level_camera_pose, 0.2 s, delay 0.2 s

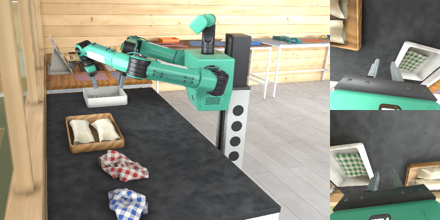R -239 491 1812, -24 97 -3, 37 7 -93, 35. L -370 483 1764, 19 97 15, -40 -7 92, 34. Base. Camera 649, 1 33 94, 100 -2 0
R440623703476597497537507407035 L408621691519597515460493592034 B500500500

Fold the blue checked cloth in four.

L408621691519597516460493592034 B485609518
